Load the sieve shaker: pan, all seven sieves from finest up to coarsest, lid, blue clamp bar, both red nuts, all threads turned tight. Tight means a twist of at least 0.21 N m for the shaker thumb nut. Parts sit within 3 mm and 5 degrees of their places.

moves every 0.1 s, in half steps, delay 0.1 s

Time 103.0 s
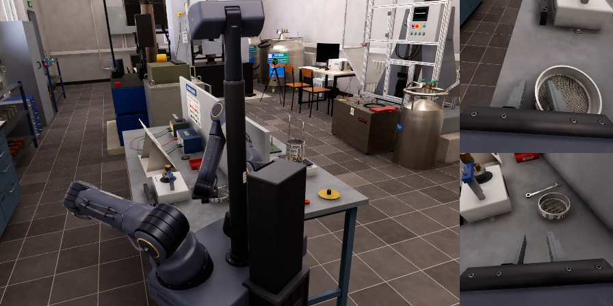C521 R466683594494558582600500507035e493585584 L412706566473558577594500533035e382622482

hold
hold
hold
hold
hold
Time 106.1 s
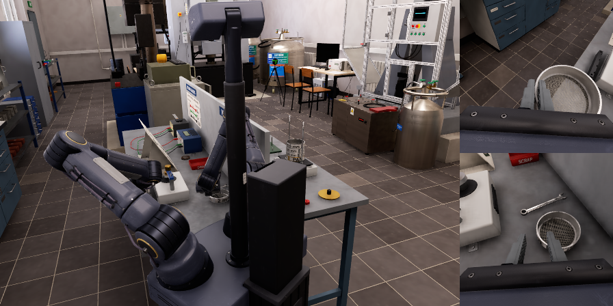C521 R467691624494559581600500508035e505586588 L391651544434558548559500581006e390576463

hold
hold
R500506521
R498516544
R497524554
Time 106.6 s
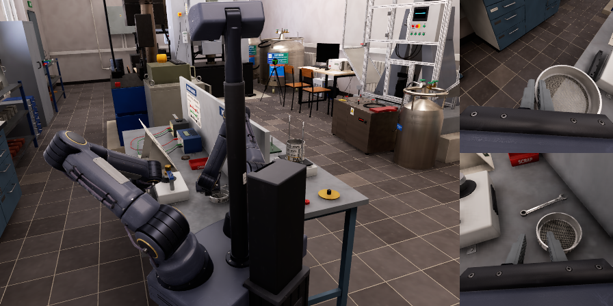C521 R467693629494559581600500508035e505588589 L391651544434558548559500581006e390576463

R496532553
R498538541
R500544527
R501540514
R500530503
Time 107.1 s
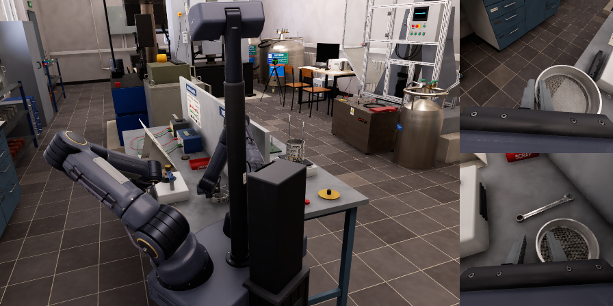C521 R466703639494559581600500508035e504598592 L391651544434558548559500581006e390576463

R500516497
hold
hold
R500498497500500500465
hold
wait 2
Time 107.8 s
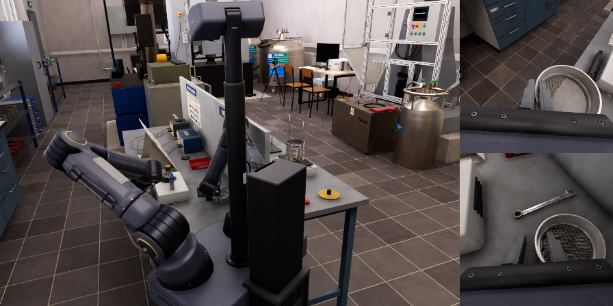C521 R466706639494559581600500508027e504601593 L391651544434558548559500581006e390576463

hold
hold
hold
hold
R501474496 L487504472
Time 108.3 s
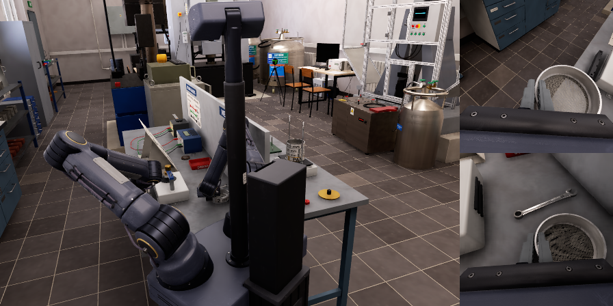C521 R466706639494559581600500508006e504601593 L391651544434558548559500581006e390576463

R503450494 L473510446501502499500
R501428484 L460514419501506499500
R503420470 L454520405500506500500e485490403
R504428450 L449522401500506500500
R505440435 L449522401500506500500
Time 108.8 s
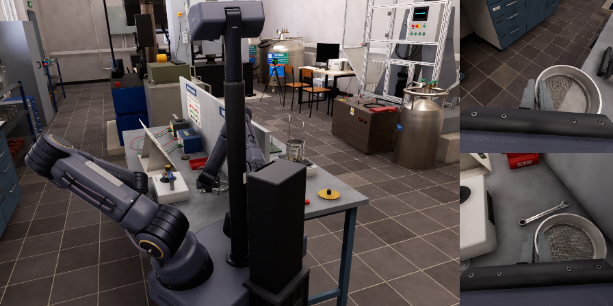C521 R467689633493559581600500508006e507585588 L381656524437558551563500578006e387573441

R507448423 L450522399500506500500
R508448419500500500500 L452522401500506500500
R507450420 L451522402500506500500
R507454426 L451520402500506500500
R505462440 L449522401501506501500
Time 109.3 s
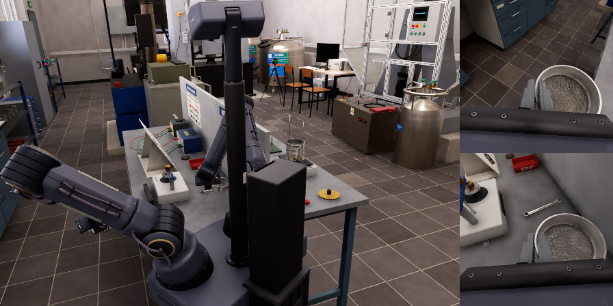C521 R468676612493559581600500508006e508573580 L367662498440558555567500574006e394570413

R505474459 L451522402501506501500
R503486479 L452520404500506500500
L455520406500506500500
L463516424
L473512443499502501500
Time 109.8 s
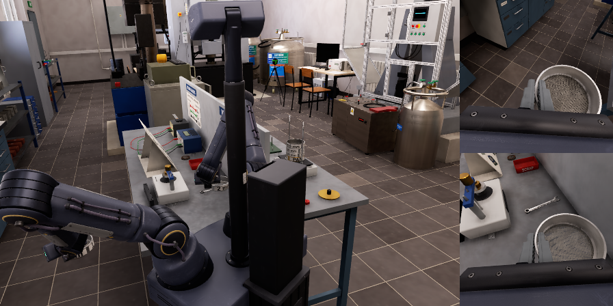C521 R469672606493559581600500508006e508570578 L355668474443558558571499570006e405575390

L487504470
L497500489
hold
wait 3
L503498500
L504498501
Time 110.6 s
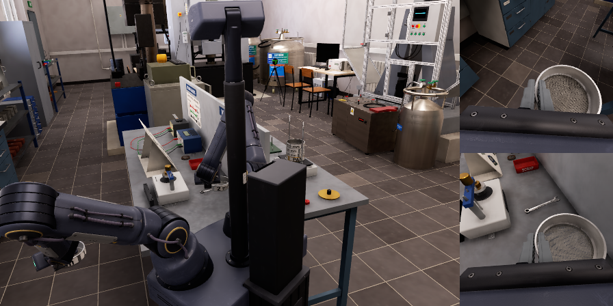C521 R469672607493559581600500508006e508570578 L353669470443558558572500570006e406577386

hold
hold
hold
B498502498
B491508493
R503498497 B482517486
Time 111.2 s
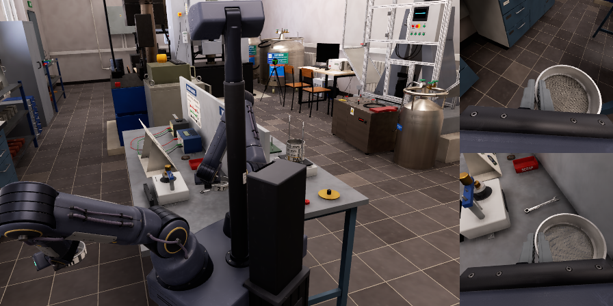C521 R470673606494559580600500507006e509570576 L353669470444558558572500569006e406577385

B473526479
B466533472
B460539467
B457543464
B455544463
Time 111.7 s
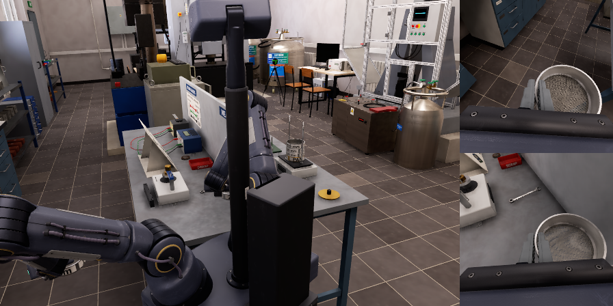C521 R487672581503559581600500497006e522570548 L356668459450558564579500561006e399577369

B455544463
B457543464
B461539467
B466532472
B474524479
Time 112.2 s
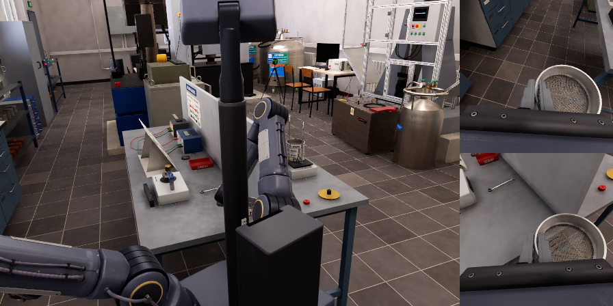C521 R503672550513559580599500484006e534570513 L358669445459558570586500551006e389577352

B482517486
B491509492
B497501498
B499496502
B498493503
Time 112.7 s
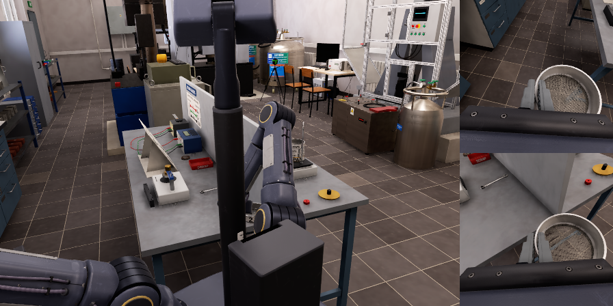C521 R506672544515559579598500481006e537570506 L359669443461558571588500548006e388577349

B496490503
B494487504
B493483506
B492481507
B490477508
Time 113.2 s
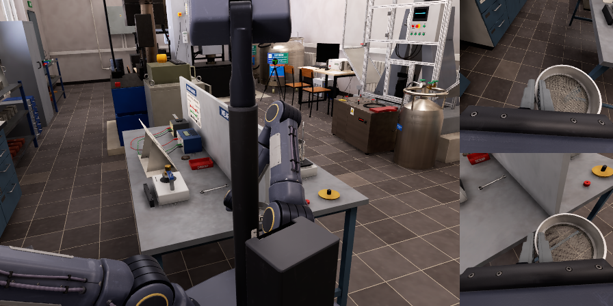C521 R512672546514559580599500483006e543570508 L366669442459558570587500550006e397577348

B489474509
B488471510
B486468511
B485466512
B484462513
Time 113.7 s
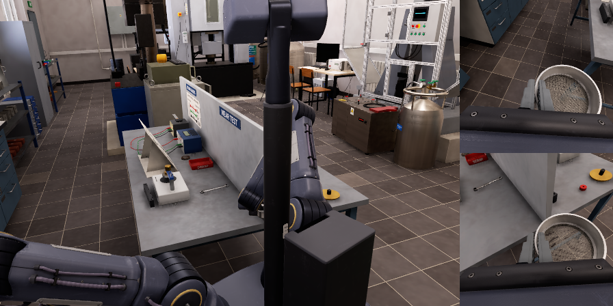C521 R524672549510559580599500487006e556570513 L382669440457558569585500553006e416577347

B484460513
B482456514
B481455515
B480452517
B480450517
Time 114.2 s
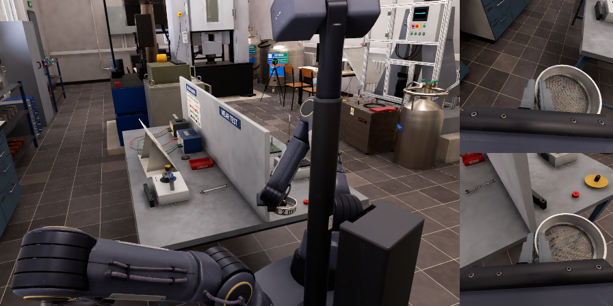C521 R541672556506559581600500493006e574570522 L405668439453558566582500558006e445577348

B478447518
B477445519
B477444519
B476441520
B475439521
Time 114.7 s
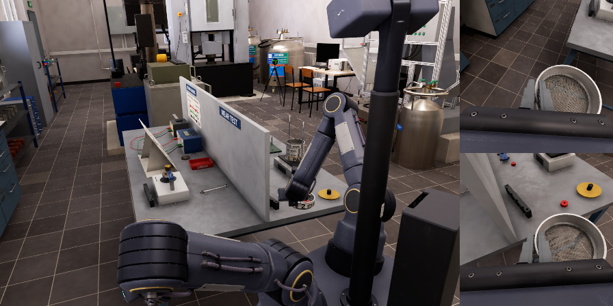C521 R561672566500559581600500500006e597570534 L434669439448558563577500564006e480577352

B474437522
B474436522
B474435522
B473433523
B472432523
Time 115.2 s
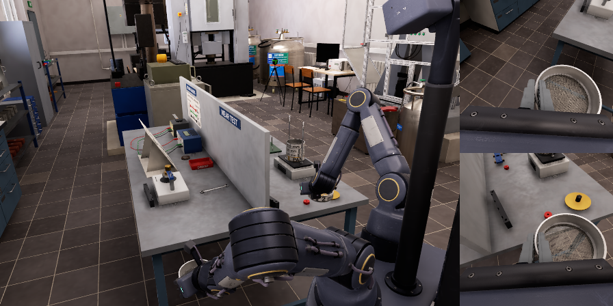C521 R584672579493559581600500508006e623570550 L468669442443558558572500570006e521577359

B472432523
B472431523
B472431523
B471430524
B471429525
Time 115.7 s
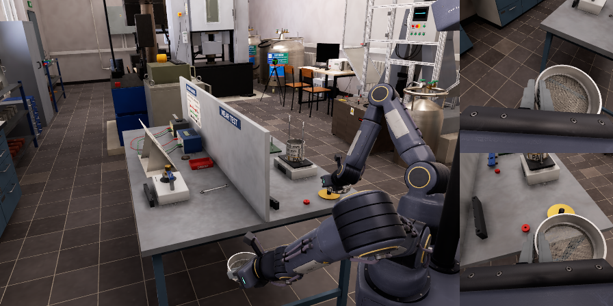C521 R607672595486559580599500517006e649570570 L504669449438558553565500576006e565577371

B471429524
B471427524
B472430524
B471429525
B471429524
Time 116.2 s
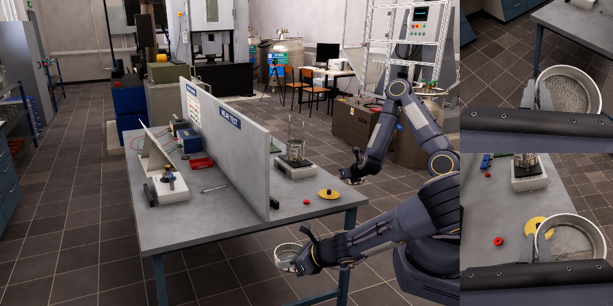C521 R629672614479559578596500526006e673570593 L540669459434558547558500582006e608577386

B472431523
B472432523
B472433523
B472432523
B473434522
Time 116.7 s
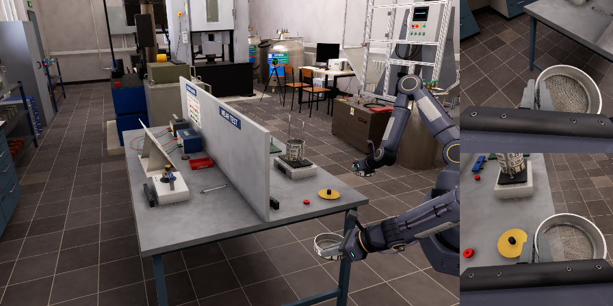C521 R650672634472559576594500535006e695570617 L575669471430558541550500586006e648577405

B474435522
B475437522
B475439521
B475441520
B476441520
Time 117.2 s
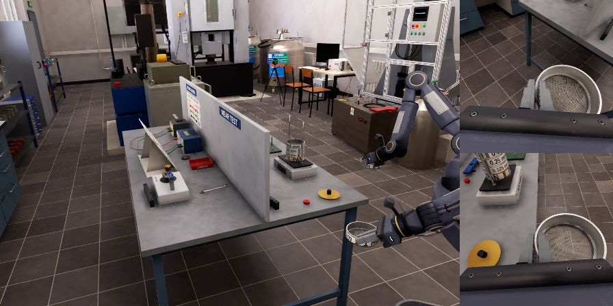C521 R666672654466559573591500542006e713570640 L605669485427558535543500590006e683577425

B477443520
B478446518
B478447518
B480451517
B481453516
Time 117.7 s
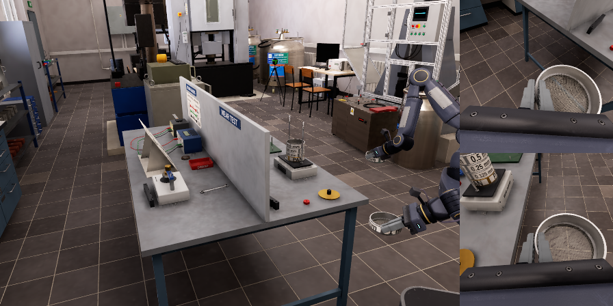C521 R679672672461559571588500548006e726570661 L630668500424558530537500593006e712577445

B481455515
B482458514
B483460514
B484463513
B486466512
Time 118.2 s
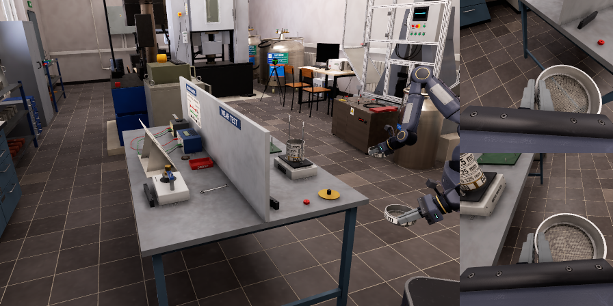C521 R688672686457559569585500553006e736570678 L648669512423558526532500595006e733577462

B487468510
B488471510
B489475509
B491478508
B492481506
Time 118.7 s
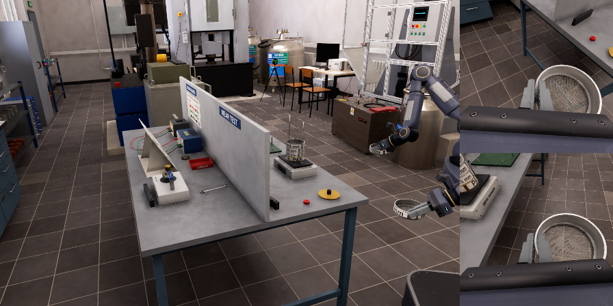C521 R694672696455559567583500556006e742570690 L660668520422558523528500596006e747577473

B493484505
B495488504
B496491503
B497494502
hold
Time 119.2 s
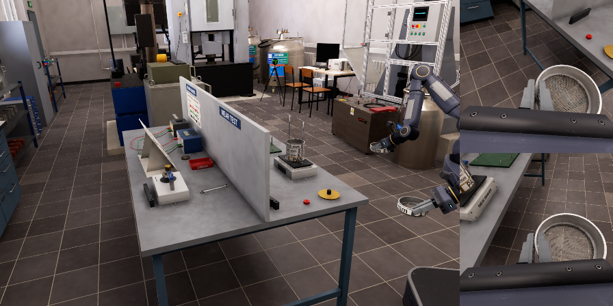C521 R696672700454559566582500557006e744570695 L665669524422558522527500596006e752577478

R503498500
hold
hold
hold
hold
B500499501
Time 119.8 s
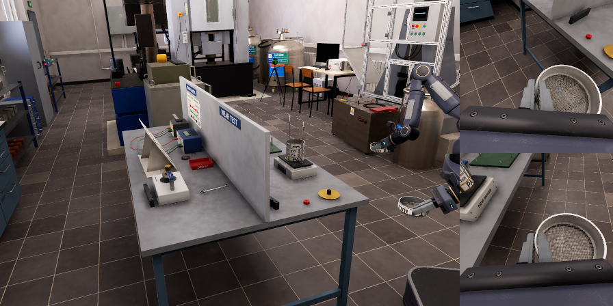C521 R696672700454559566582500557006e744570695 L665669524422558522527500596006e753577478

B501495502
B502490504
B504485506
B505481508
B505476510
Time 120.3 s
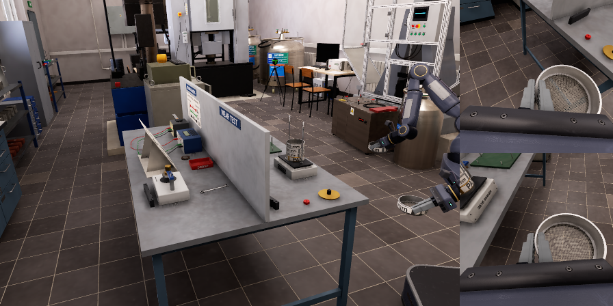C521 R694672705453559566581500559006e742570700 L666669528421558520525500597006e754577484

B506472512
B507468514
B509464516
B510460517
B511455519
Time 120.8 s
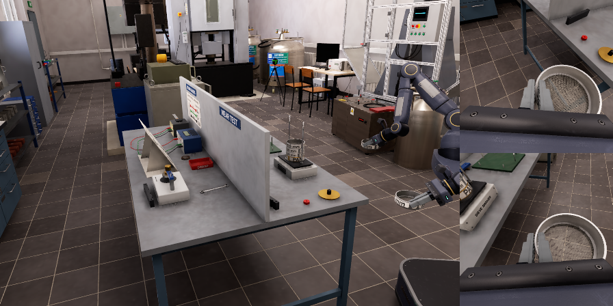C521 R687672717449559563578500563006e735570716 L668669539420558516520500598006e759577501

B511451520
B512448522
B513446523
B514443524
B514441525
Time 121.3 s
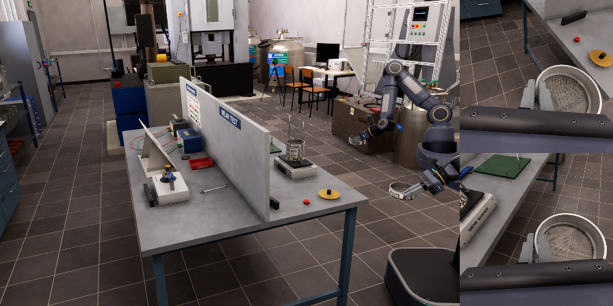C521 R675672738444559558572500569006e723570740 L671669559419558509511500599006e765577528

B515438527
B516434529
B517433529
B517432529
B518430530
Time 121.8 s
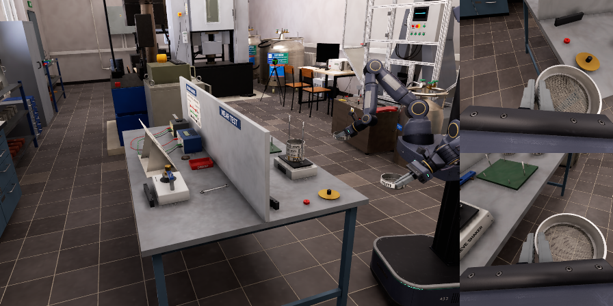C521 R657672761438559552564500577006e705570769 L673669582419558500501500600006e769577562

B517430530
B518428531
B518428531
B519425532
B518426531
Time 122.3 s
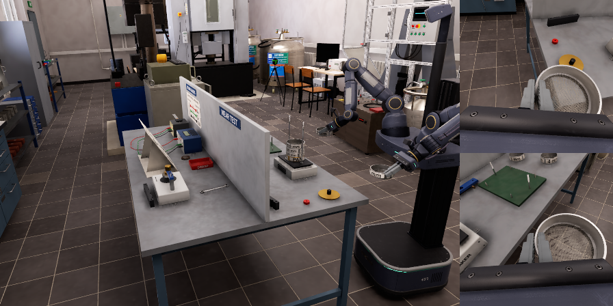C521 R635672784432559544555500584006e681570797 L671669609419558491489500599006e770577600

B518428531
B518427531
B517429530
B517430530
B517432529
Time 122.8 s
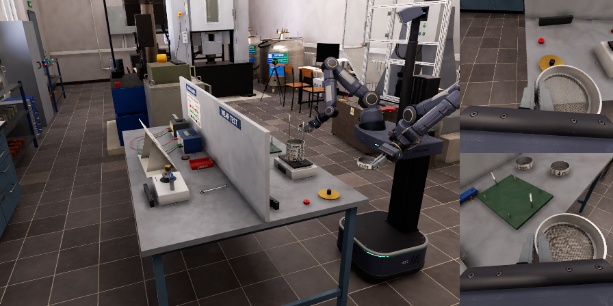C521 R610672805428559536545500589006e655570823 L667668635421558481477500597006e766577637

B517435528
B516434528
B515437527
B514441525
B514443525
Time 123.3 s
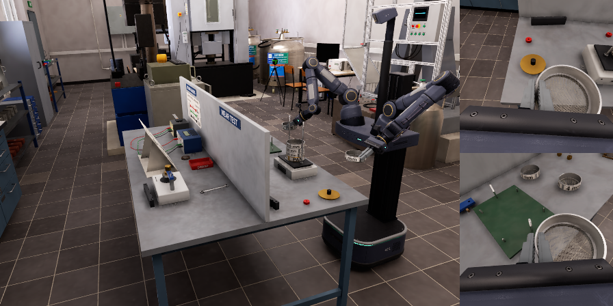C521 R586672821424559528535500594006e629570843 L660668657423558473468500595006e758577670

B513446523
B512450521
B512453520
B511457519
B509461517
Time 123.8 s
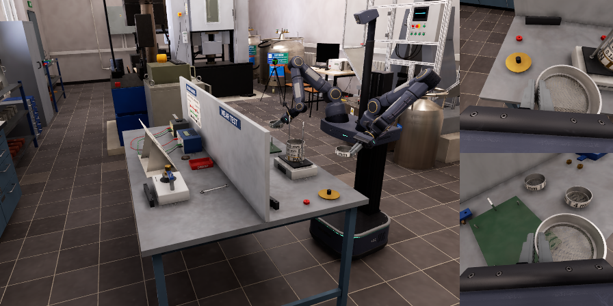C521 R566672831422559522528500596006e607570857 L653669674426558467460500592006e750577694

B508465515
B507469513
B506472512
B505477510
B504482508
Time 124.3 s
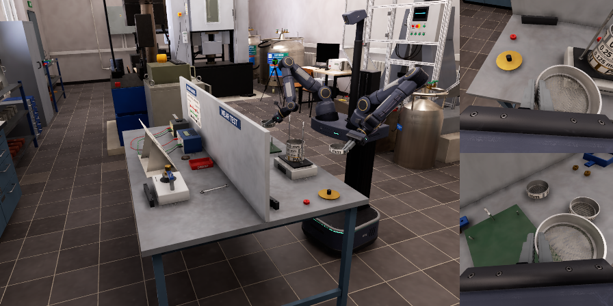C521 R554672836421559518523500597006e594570864 L649668684427558464456500590006e745577709

B503487505
B502491503
hold
hold
hold
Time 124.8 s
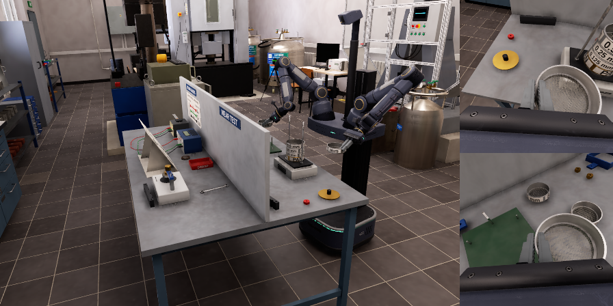C521 R551672838421559518522500598006e591570866 L647669687428558463455500589006e743577712

hold
hold
L485488516500496500500
L466478532500492500500
L449468548500490500500
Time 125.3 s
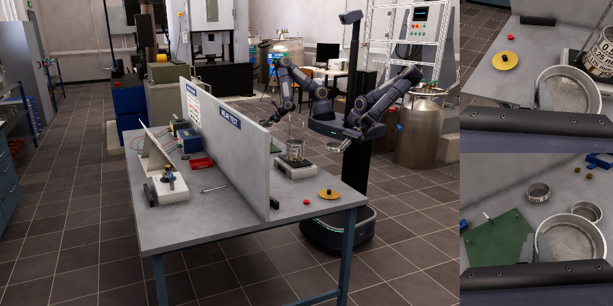C521 R552672838421559518522500598006e591570866 L644666690429558461452500588006e737573712

L439462556500488500500
L433460560500486500500
L430460558500488500500
L428462554501488501500
L422464551501486501500
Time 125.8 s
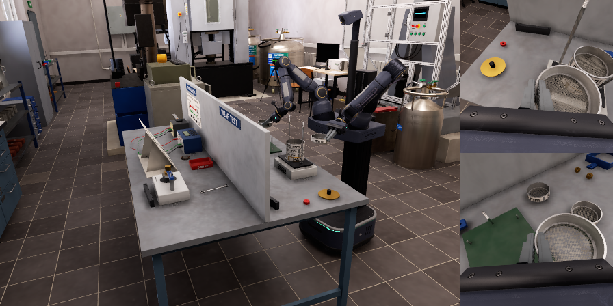C521 R551672838421559518522500598006e591570866 L625656704434558453442500581006e713564714

L420474541501482501500
L418484529500478500500
L418500510500474500500
L422514497501474501500
L441518491500484503500
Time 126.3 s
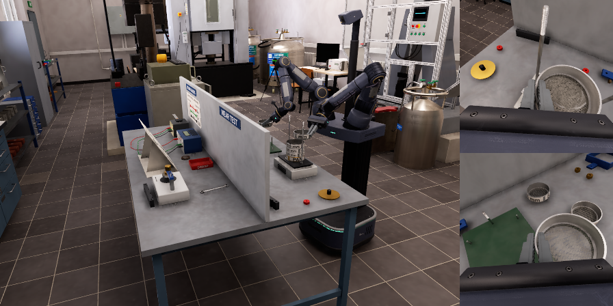C521 R551672838421559518522500598006e591570866 L603655709446559440426500567006e686571711

L458516490499494501500
L480508493
hold
L501498501501500501500
hold
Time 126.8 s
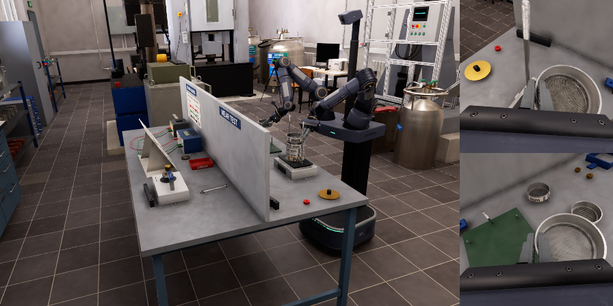C521 R551672838421559518522500598006e591570866 L597657708447558438424500565006e680575710

hold
L504506501500500500500
L506514503501500499500
L506516503
L503514503500500500512
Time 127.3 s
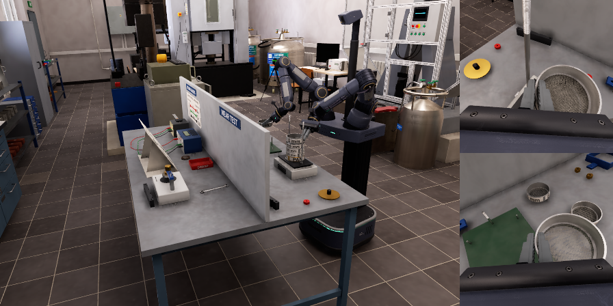C521 R551672838421559518522500598006e591570866 L598660708448559439424500565006e679577709

L501508501
L501502501500500500500
hold
hold
hold
R514488478500496500500 L503474500
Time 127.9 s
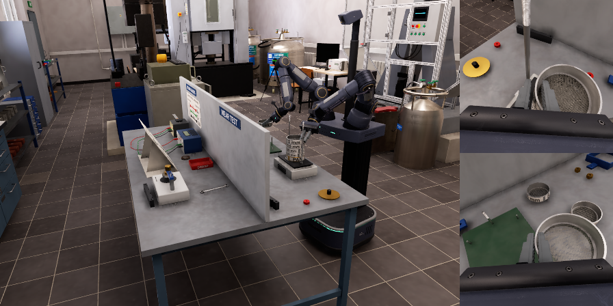C521 R551672838421559518522500598006e591570866 L598661708448559438424501565018e679578709

R530478452500492500500 L508456497500498500517
R541468427500486500500 L529464483
R549464412500482500500 L553488464500496500500e551482494
R551464406501482501500 L571514451499494501500e554496484
R554464403501482501500 L579534442499494501500e554506481
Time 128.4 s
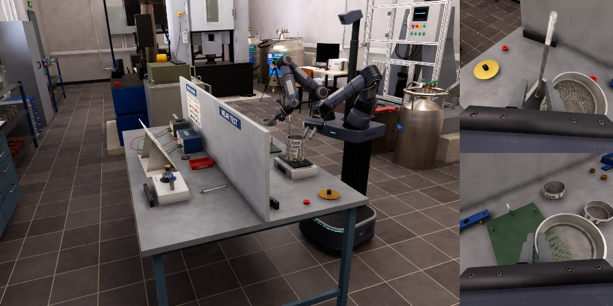C521 R562665818419559508509500600006e593567856 L607656701450559437422501563035e690572709

R551466406500480500500 L574546435500494500500e550516477
R553468408500478500500 L565546430500494503500
R553470405500478500500 L552548423499494504500
R553470405500476500500 L541550416
R551472406500476500500 L532550413499496501500
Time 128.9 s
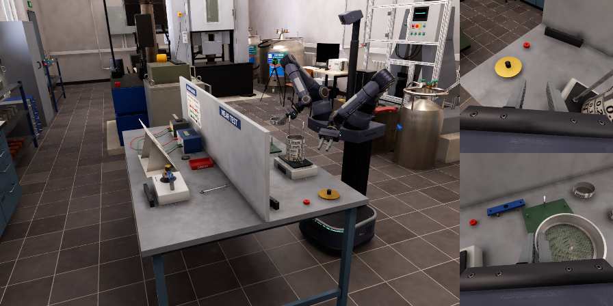C521 R576656792420559492489499599006e598564844 L623670681451557434419499559035e702579702

R553474405499474499500 L530550412499494501500
R553476405499472499500e509506460 L526548414500494500500
R556478405499472501500e507510456 L526546416499494499500
R557482403499470501500 L522536434499496499500
R557482400500466500500 L517526451
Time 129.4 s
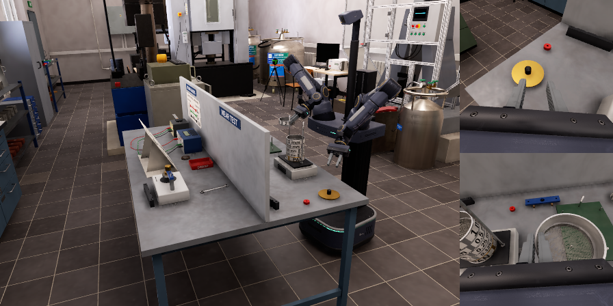C521 R591651765424559471464500593006e601566831 L630683658455557431416500555035e707590696

R557484403500466500500 L509510475
R557488403500464500500 L503502497
R557490403500462500500
R554490403497462500500
R551490401497462500500
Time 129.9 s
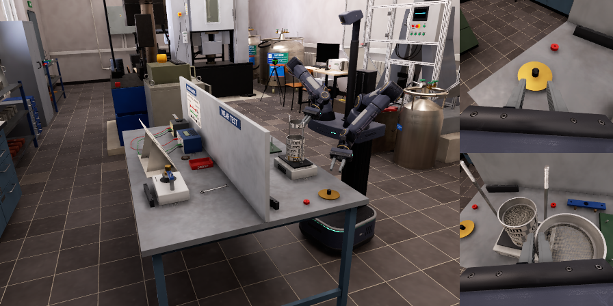C521 R606648738438559448435500576006e604569821 L631685655455557431416500555035e708591695

R544490400500462500500
R529490405500464500500e493528472
R506494412499468499500
R465504434499476499500
R434510457499486501500
